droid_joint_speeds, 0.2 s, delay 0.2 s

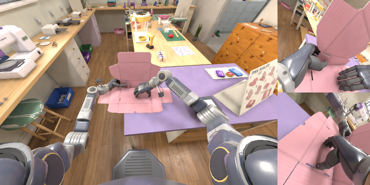R joints 31 56 -70 77 78 -71 -59, 519 -44 817, 14 1 -99, -1 100 1, 81, tips 15 -2 124, 21 95 125, 4 94 125, -12 94 122, -28 96 106. L joints 29 33 -32 59 96 -55 -4, 614 90 849, -2 -97 -24, -100 2 0, 9, tips 16 -38 123, 21 -62 125, 4 -62 125, -12 -60 122, -27 -61 109. Torso joints 520. Base. Head -2 51. Camera 106 -1 1375, 62 -2 -78, -3 -100 0

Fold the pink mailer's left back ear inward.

[0.00, 0.00, 0.00, 0.00, 0.00, 0.00, 0.00, 0.31, 0.000, 0.000, 0.000, 0.000, -0.007, 0.000, 0.000, 0.000, 0.000, 0.000, 0.000, 0.000, 0.000, 0.000, 0.000, 0.04, -0.06, -0.01, 0.09, -0.04, -0.01, 0.04, 0.97, 0.000, 0.000, 0.000, 0.000, 0.000, 0.000, 0.000, 0.000, 0.000, 0.000, 0.005, 0.001, 0.000, 0.000, 0.000, 0.000, 0.000, 0.000, 0.00, 0.00, 0.00]
